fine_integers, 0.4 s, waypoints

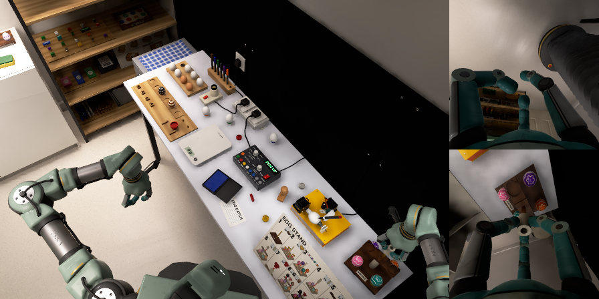R 420 -576 204, 0 -2 -100, -18 -98 2, 18, tips 0 -17 146, 14 8 146, -15 9 146. L 419 300 267, 0 0 -100, -1 -100 0, 10, tips 0 0 147, 16 -10 109, -16 -10 108. Base. Camera -91 -97 1362, 57 11 -81, 19 -98 0
41952,-57563,20376,31133,-2757,64,1788,0,-1699,14564,1448,812,14626,-1474,891,14604,41927,29968,26705,31389,-100,13,970,0,33,14710,1634,-987,10850,-1650,-969,10827,0,0,0

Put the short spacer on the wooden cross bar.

41949,-57578,19567,31133,-2761,78,325,-100,-999,14262,525,379,14201,-302,256,14005,41926,29966,26706,31377,-100,11,984,0,9,14673,1641,-997,10843,-1656,-979,10819,1,-1,0
